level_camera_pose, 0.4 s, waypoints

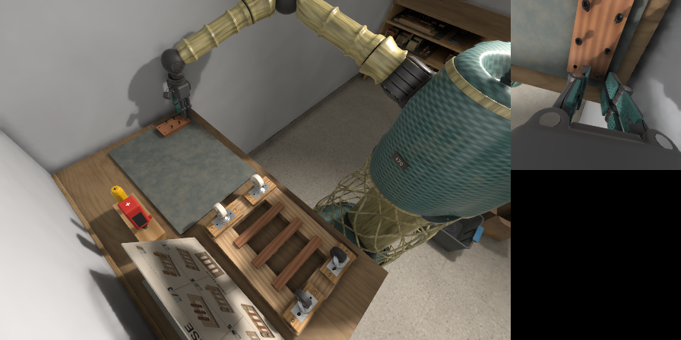R -266 743 838, 0 100 0, -73 0 68, 29. Base. Camera 1652, 6 81 58, 100 -8 0
R433686459500600500427500568029 B500500500

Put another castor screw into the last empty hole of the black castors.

R433686460500600500427500568000
